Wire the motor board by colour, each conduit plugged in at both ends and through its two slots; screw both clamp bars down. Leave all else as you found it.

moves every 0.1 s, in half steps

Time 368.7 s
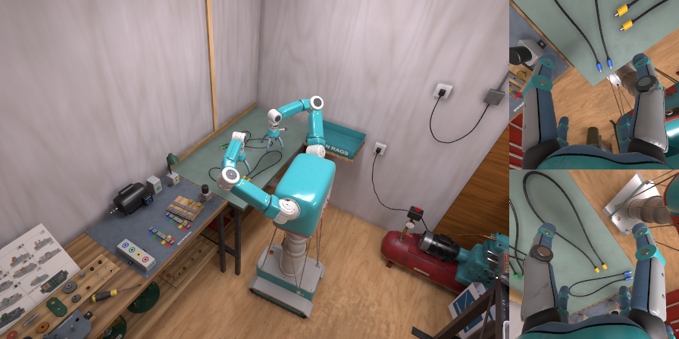C541 R540781642500600500456500410126t500427623i572500623m500572623r428500623e605722673 L487782583500600501545499589126t500573623i573500623m500427623r427500623e477741512

R502498499 L502498499
E510499
E534496
E567492
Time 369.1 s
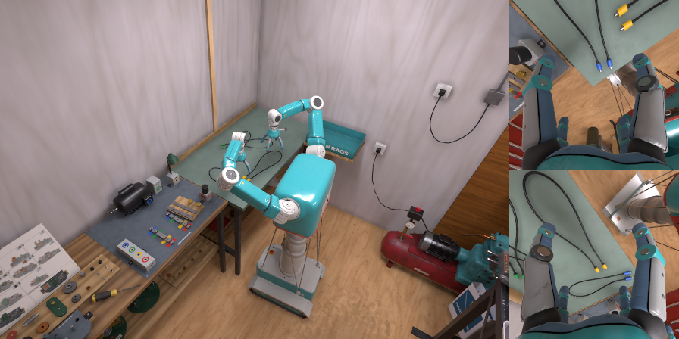C541 R540781642500600500456500410126t500427623i572500623m500572623r428500623e605722673 L487782583500600501545499589126t500573623i573500623m500427623r427500623e477741512

E598488
E618486
E622486
E609487
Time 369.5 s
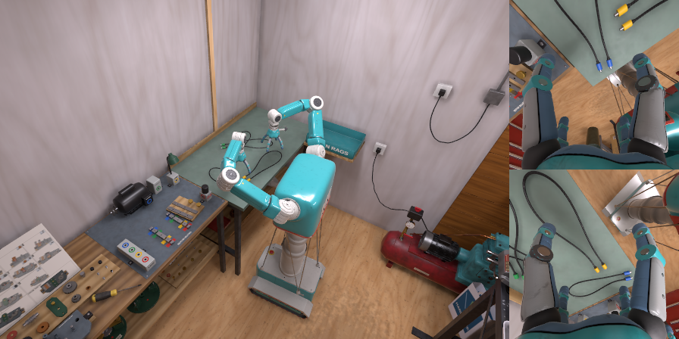C541 R540781642500600500456500410126t500427623i572500623m500572623r428500623e605722673 L487782583500600501545499589126t500573623i573500623m500427623r427500623e477741512

E580491
hold
hold
hold
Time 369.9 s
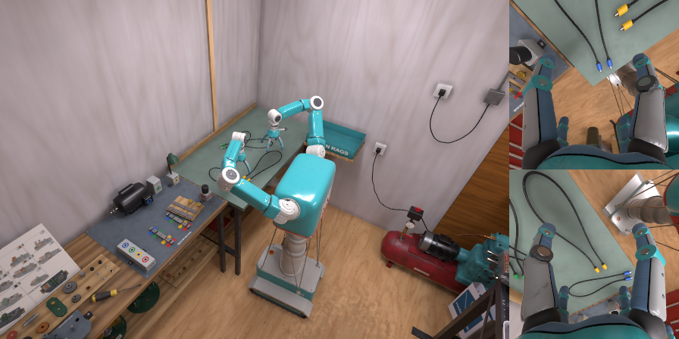C541 R540781642500600500456500410126t500427623i572500623m500572623r428500623e605722673 L487782583500600501545499589126t500573623i573500623m500427623r427500623e477741512

hold
hold
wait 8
R502498496498500500500
R501502488494498499500
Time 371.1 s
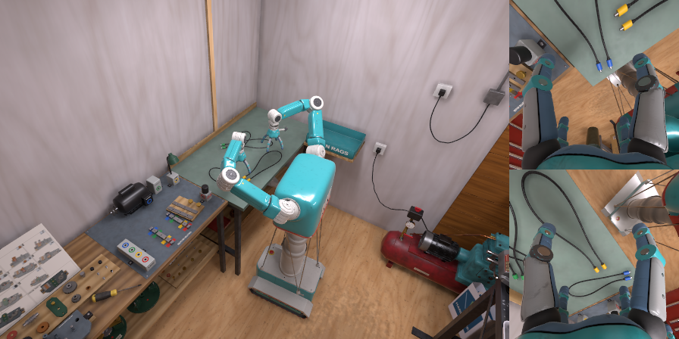C541 R540781641500600498456499410126t500427623i572500623m500572623r428500623e605722673 L487782583500600501545499589126t500573623i573500623m500427623r427500623e477741512

R502506480490496499500
R501508470484496497500
R502510458478494496500e488498499
R500512450474494496500e488498497
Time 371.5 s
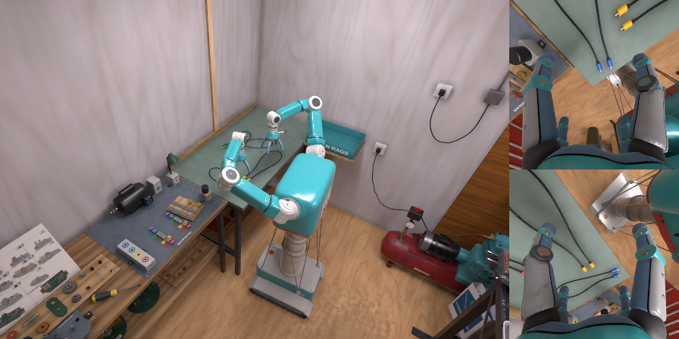C541 R540783635502599488459490410126t500427623i572500623m500572623r428500623e603723673 L487782583500600501545499589126t500573623i573500623m500427623r427500623e477741512

R501512442470494495500e486502501
R500512436464496495500e484504503
R498508430460498497500e482502502
R494504425456502496500e480506502
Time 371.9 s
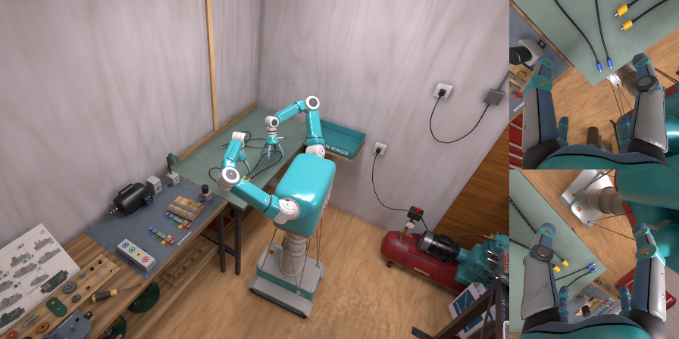C541 R539786618506591459461464415126t500427623i572500623m500572623r428500623e599723673 L487782583500600501545499589126t500573623i573500623m500427623r427500623e477741512

R491500423454506496500e478508504
R487496423452510496500e474508504
R480492424452516498500e474508504
R472490431454522496500e472512504
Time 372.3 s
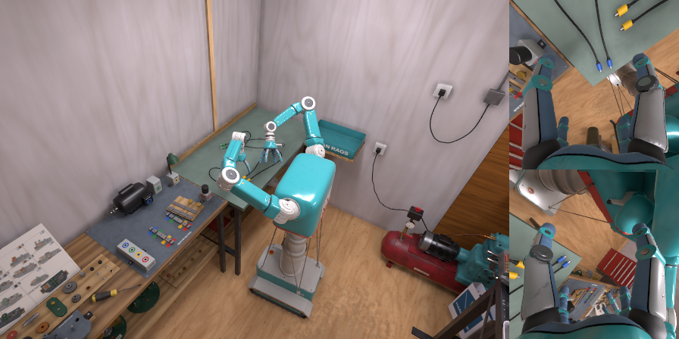C541 R535785601503570429452439437126t500427623i572500623m500572623r428500623e594724673 L487782583500600501545499589126t500573623i573500623m500427623r427500623e477741512

R463492441456528494500e470514503
R454496450458534494500e468516503
R447504461465540491500e468518503
R442514475471546487500e466520503
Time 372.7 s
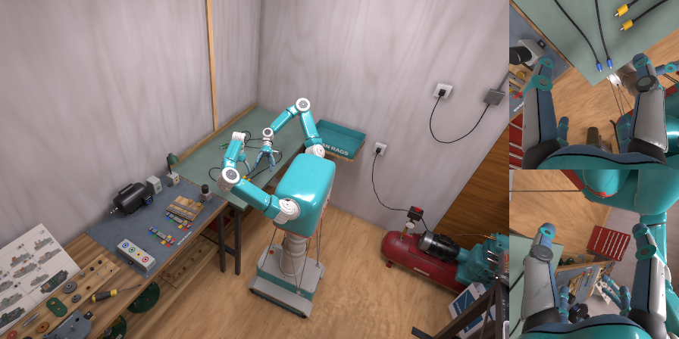C541 R525785591488550414437429468126t500427623i572500623m500572623r428500623e586727674 L487782583500600501545499589126t500573623i573500623m500427623r427500623e477741512

R441530487477550484500e465522505
R444548499486552479500e465524505
R451562512494552471500e466526503
R454564518503552470500e466520499
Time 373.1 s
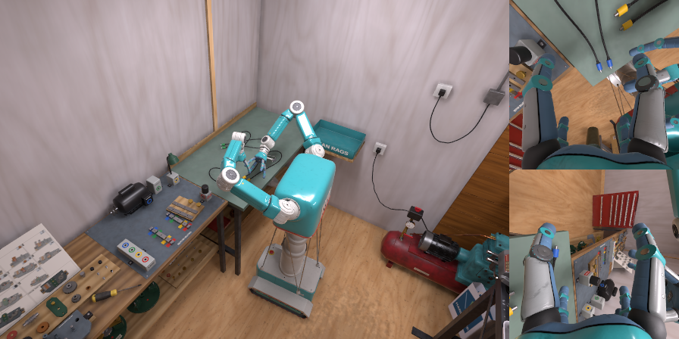C541 R511797591460546421419441507126t500427623i572500623m500572623r428500623e579732674 L487782583500600500545499589126t500573623i573500623m500427623r427500623e477741512

R446548517511552471500e465508489
R437524515515554471500e464496477
R437502511517554471500e465486469
R453496506519550469500e467482465
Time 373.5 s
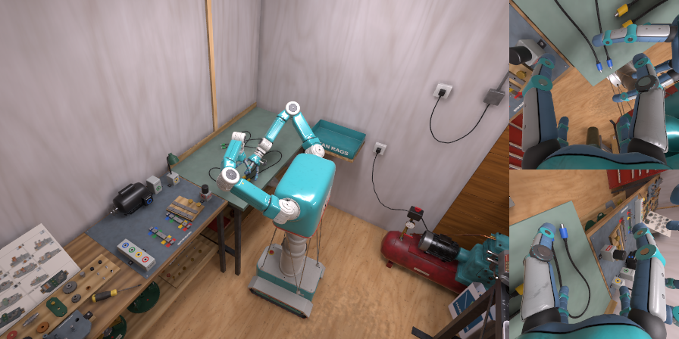C541 R497803595446565447416458534126t500427623i572500623m500572623r428500623e571732670 L487782583500600501545499589126t500573623i573500623m500427623r427500623e477741512

R474496502517546467500e467484465
R492496497515542463500e469484463
R511496491517538461500e471484461
R527498488518532459500e473488464
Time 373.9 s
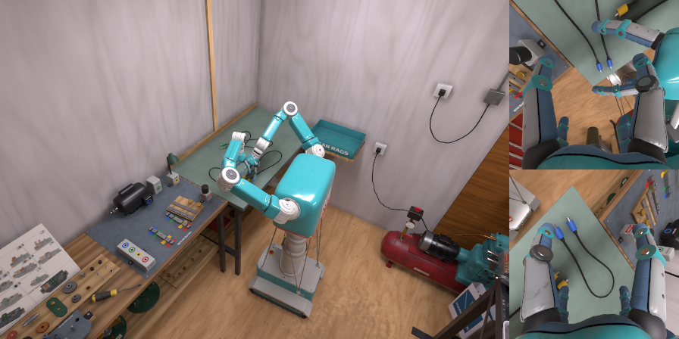C541 R497803594454585472420475555126t500427623i572500623m500572623r428500623e564728662 L487782583500600500545500589126t500573623i573500623m500427623r427500623e477741512

R533494489515528461500e477492470
R535488491515524463500e476498474
R535484493515518465500e477504482
R528482498513514471500e481510488
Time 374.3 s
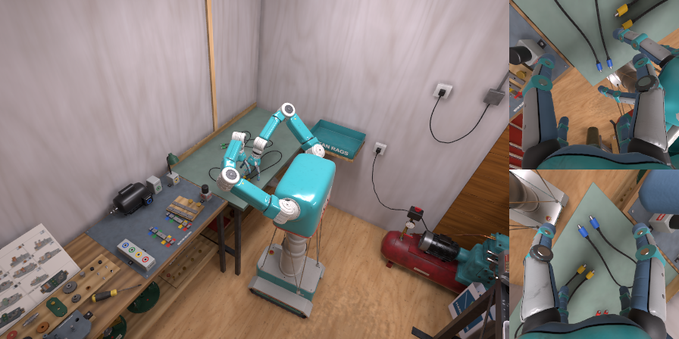C541 R504802593474596487425489565126t500427623i572500623m500572623r428500623e559728656 L487782583500600501545499589126t500573623i573500623m500427623r427500623e477741512

R520480506510514477500e484514497
R513478511510512481500e484518501 L502496500
R511478513508510483500e486518503
R509480513507508485500e488518503
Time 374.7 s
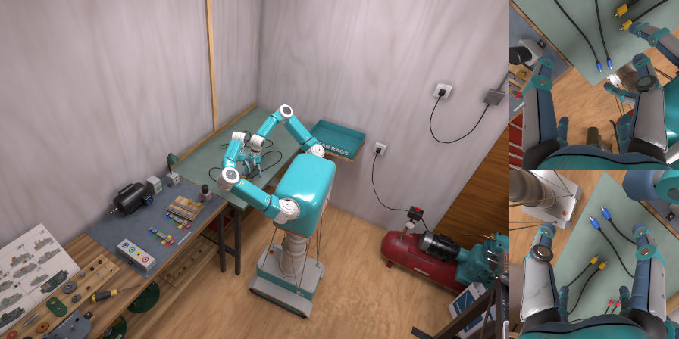C541 R508797596490599496431496572126t500427623i572500623m500572623r428500623e555731656 L487782583500600501545499589126t500573623i573500623m500427623r427500623e477741512

R509480511505506486500e488518503
R509484509505506488500e490514503
R507486507505504490500e492510501
R508488505503504492500e494508499
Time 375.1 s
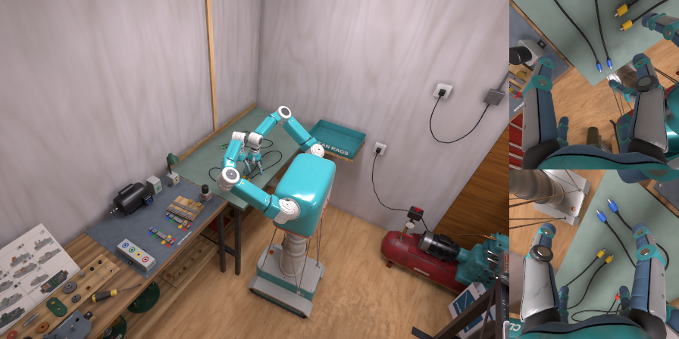C541 R509794598499600500433499574126t500427623i572500623m500572623r428500623e553734656 L487782583500600501545499589126t500573623i573500623m500427623r427500623e477741512

R506490503e498506502
hold
R502496500500500500500
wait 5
R502496498
hold
hold
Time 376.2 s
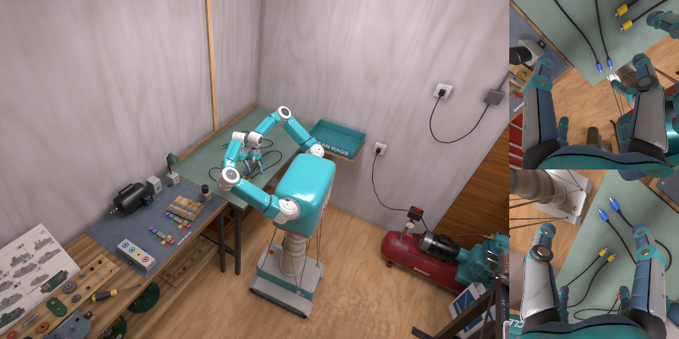C541 R510793598500600500434500575126t500427623i572500623m500572623r428500623e553735657 L487782583500600501545499589126t500573623i573500623m500427623r427500623e477741512

R502496500t500502500i499500500m500499500r501500500 L494512457500486500500t500498500i498500500m500502500r502500500
Rt500510500i490500500m500490500r510500500 L487526415500474500500t500490500i490500500m500510500r510500500
R502496496t500512500i488500500m500488500r512500500 L485530396500470500500t500488500i488500500m500512500r512500500
R504498498502500498500t500511500i489500500m500489500r511500500 L484530400500470500500t500489500i489500500m500511500r511500500
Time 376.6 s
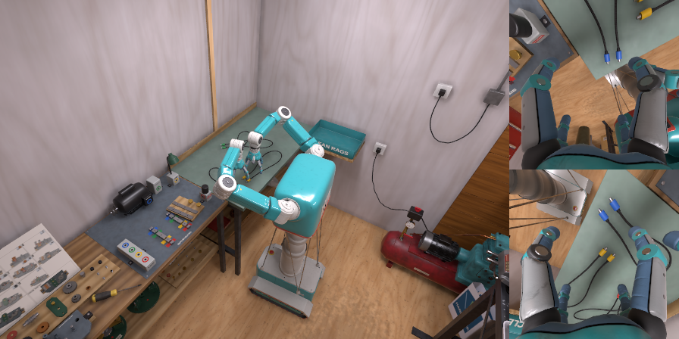C541 R510793598500600500434500575115t500436624i564500624m500564624r436500624e553735657 L485787568500600501530499595116t500565624i565500624m500435624r435500624e473742497

R504498500t500508499i490500499m500490499r510500499 L486530404498470500500t500492500i489500500m500511500r511500500
Rt500506500i489500500m500489500r511500500 L488528411498472500500t500494500i489500500m500511500r511500500
Rt500505500i489500500m500489500r511500500 L493516443500482500500t500495500i489500500m500511500r511500500
R502496500t500505500i488500500m500488500r512500500 L498504480t500495500i489500500m500511500r511500500
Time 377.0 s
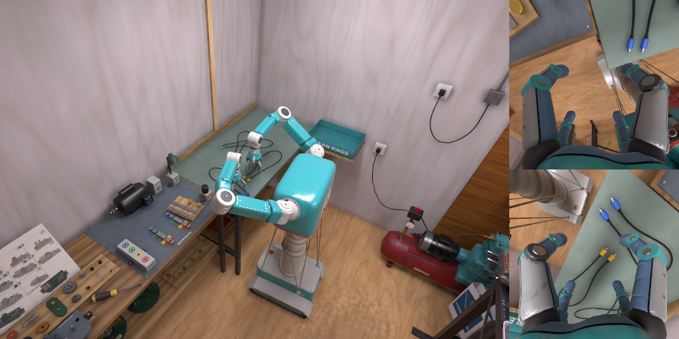C541 R510793598501600501434500575094t500444623i552500623m500552623r448500623e553734656 L482793550500600501511499599094t500556624i552500623m500448623r448500623e473745479

Rt500506500i489500500m500489500r511500500 Lt500494500i489500500m500511500r511500500
Rt500507500i489500500m500489500r511500500 L500498500498500500500t500493500i489500500m500511500r511500500
Rt500508500i488500500m500488500r512500500 Lt500492500i488500500m500512500r512500500
Rt500509500i488500500m500488500r512500500 Lt500491500i488500500m500512500r512500500
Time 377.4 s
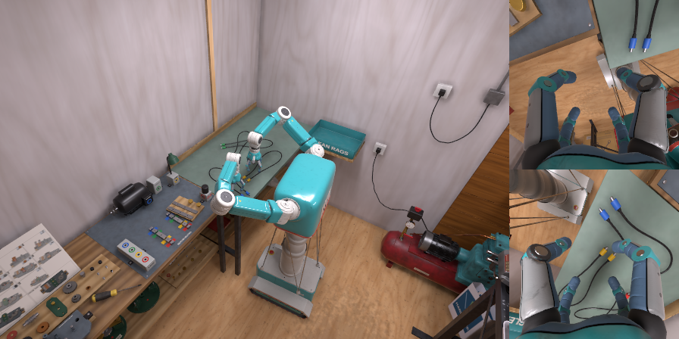C541 R510793598501600500434500575074t500452623i540500623m500540623r460500623e553734656 L481793550500600500511500599075t500548624i540500624m500460624r460500624e473745479

Rt500509500i495500500m500495500r505500500 Lt500491500i495500500m500505500r505500500
Rt500512500i494500500m500494500r506500500 Lt500489500i494500500m500506500r506500500
Rt500512500 L504496500t500488500
Rt500508498i485500496m500485496r515500496 L504494500t500491498i485500496m500515496r515500496
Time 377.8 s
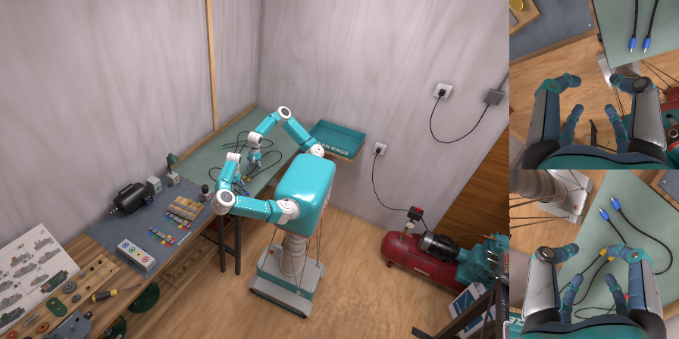C541 R510793598501600500434500575054t500465623i532500624m500532623r468500623e553734656 L482793550500600500511500599055t500536624i532500624m500468624r468500624e473745479

Rt500503500i498500500m500498500r502500500 Lt500497500i498500500m500502500r502500500
Rt500502500i501500500m500501500r499500500 Lt500498500i501500500m500499500r499500500
hold
hold
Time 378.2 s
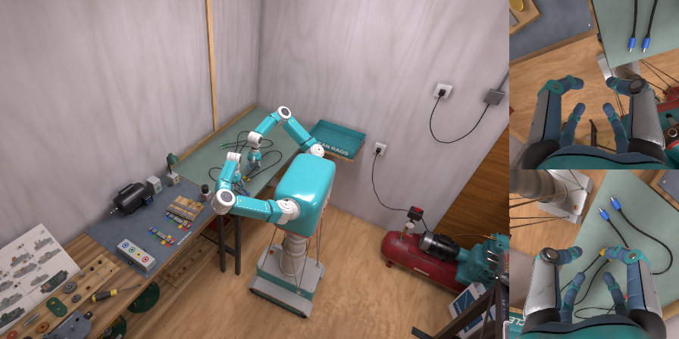C541 R510793599501600500434500575047t500469623i529500623m500529623r471500623e553734656 L482793550500600500511500599047t500531623i529500623m500471623r471500623e473745479

E492501
E468505
E436511
E410516
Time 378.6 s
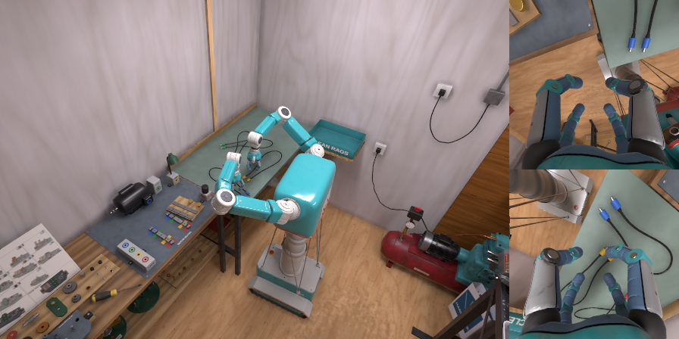C541 R510793599501600500434500575047t500470623i530500623m500530623r470500623e553734656 L482793550500600500511500599048t500531623i531500623m500469623r469500623e473745479

E399519
E410517
E439511
hold
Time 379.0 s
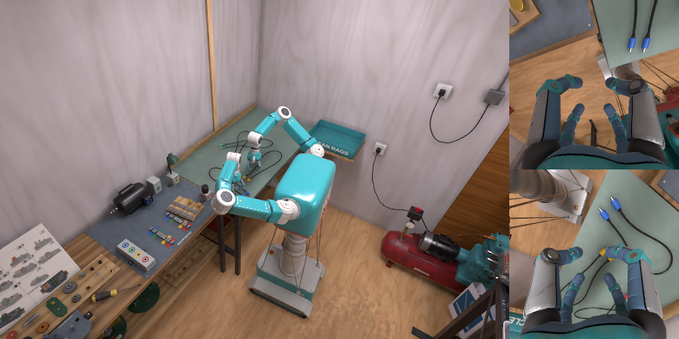C541 R510793599501600500434500575047t500470623i530500623m500530623r470500623e553734656 L482793550500600500511500599048t500531623i531500623m500469623r469500623e473745479

hold
hold
hold
hold
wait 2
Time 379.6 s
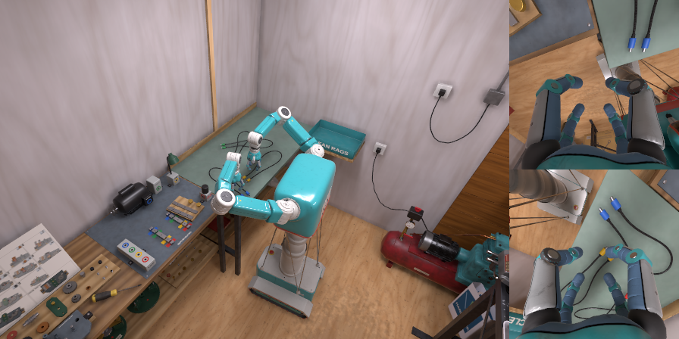C541 R510793599501600500434500575047t500470623i530500623m500530623r470500623e553734656 L482793550500600500511500599048t500531623i531500623m500469623r469500623e473745479

B499500503
B497500511
B495500522
L505496496 B493500531
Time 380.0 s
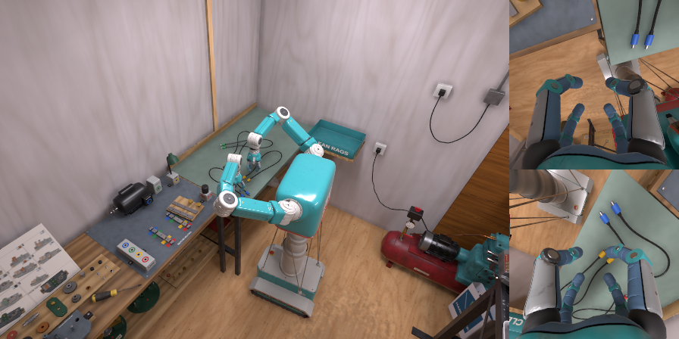C541 R510793595501600500431500572047t500470623i530500623m500530623r470500623e551734655 L483793546500600500507500600048t500531623i531500623m500469623r469500623e476745475

B491501539
R499498498 B489502548
B487504556
L499498498 B486505565
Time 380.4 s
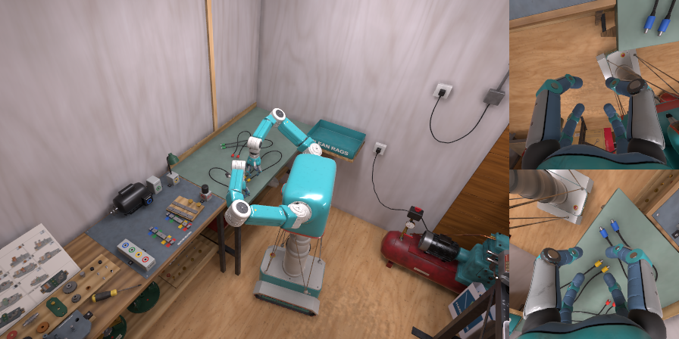C541 R510793585500600501422500563047t500470623i530500623m500530623r470500623e543735649 L490793532500600500494500600048t500531623i531500623m500469623r469500623e490745462

R502498499 L501498497 B484506576
Le503494497 B483508585
B482509594
R500498498 B482511602
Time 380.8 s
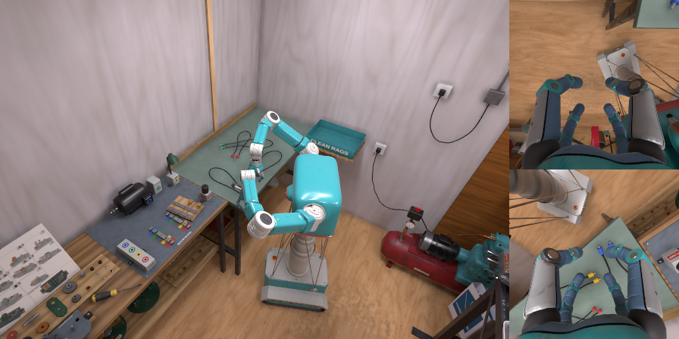C541 R512793571500600501413500550047t500470623i530500623m500530623r470500623e533734640 L501793516500600500478500598048t500531623i531500623m500469623r469500623e515744446

L500498498 B482513606
B483515607
B484517607
B485519606
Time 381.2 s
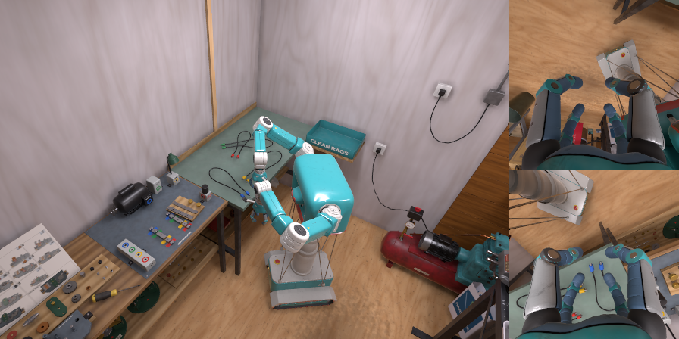C541 R516793552500600501404500528047t500470623i530500623m500530623r470500623e521734624 L518793496500600500456500590048t500531623i531500623m500469623r469500623e549745431

L500498500500498500500 B485520604
B485523599
B486525594
B487527589
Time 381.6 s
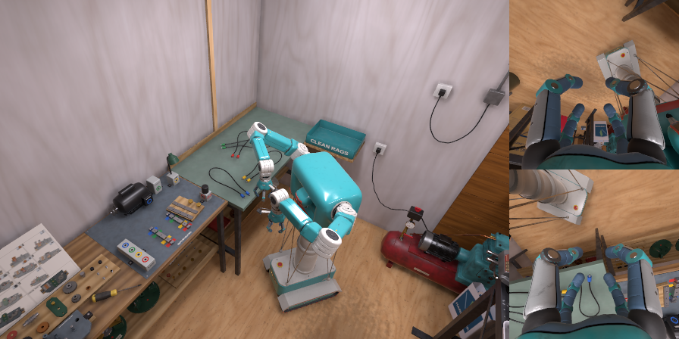C541 R524793535500600501400500505047t500470623i530500623m500530623r470500623e513734607 L539793481500600500436500577048t500531623i531500623m500469623r469500623e581744425

B488529583
B489530575
B491532565
B493534555
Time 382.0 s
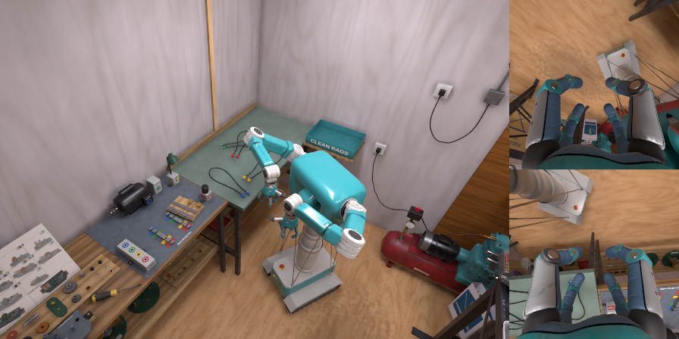C541 R530793524500600501401500489047t500470623i530500623m500530623r470500623e508734593 L554793473500600500424500565048t500531623i531500623m500469623r469500623e604744424

L498498499500502500500 B495536539
R499498502 B496537521
hold
L501496503
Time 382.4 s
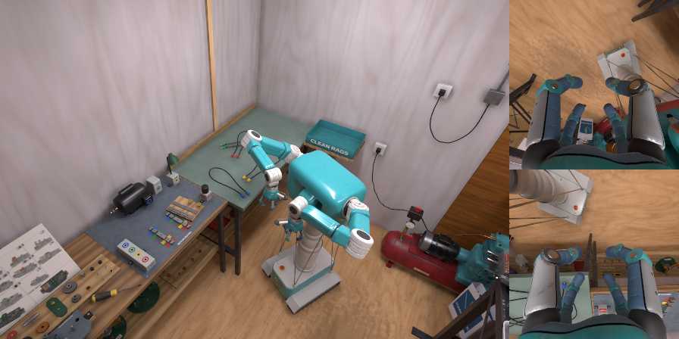C541 R531793520500600501401500484047t500470623i530500623m500530623r469500623e505734586 L557793470500600500421500562048t500531623i531500623m500469623r469500623e614745425

R503496502
hold
hold
hold
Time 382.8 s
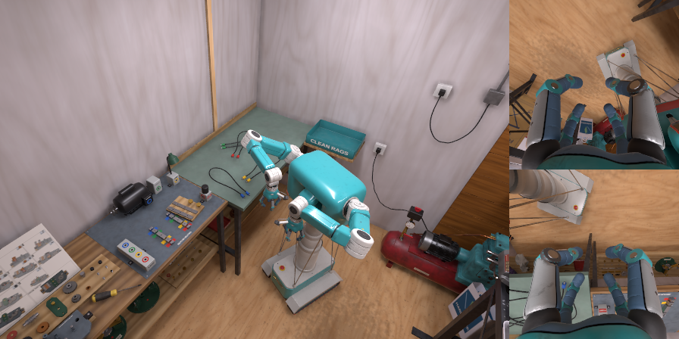C541 R531793519500600501401500483047t500470623i530500623m500530623r469500623e505734586 L557793470500600500421500562048t500531623i531500623m500469623r469500623e614744425

hold
hold
hold
hold
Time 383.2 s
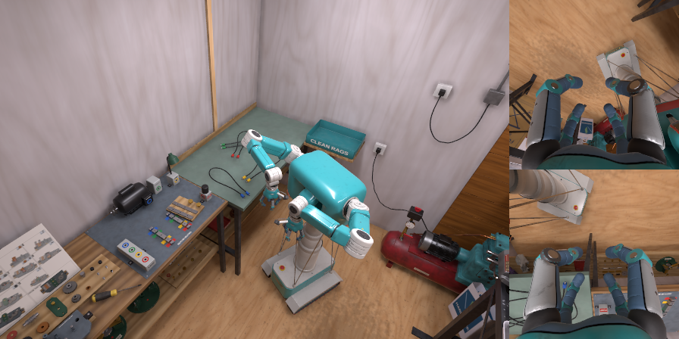C541 R532793520500600501401500484047t500470623i530500623m500530623r469500623e505734587 L557793470500600500422500562048t500531623i531500623m500469623r469500623e613744425

B502500502
B510500506
B518500520
B527501525
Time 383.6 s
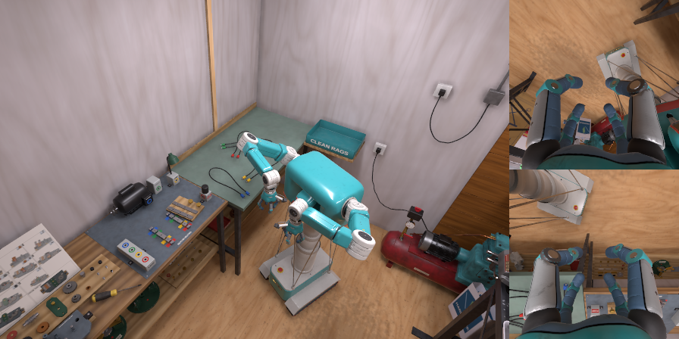C541 R529793514500600500402500479047t500470623i531500623m500530623r469500623e499734579 L557792466500600500419500558048t500531623i531500623m500469623r469500623e615744422

B537501512
B545502515
B552502525
R504498495 B558503529
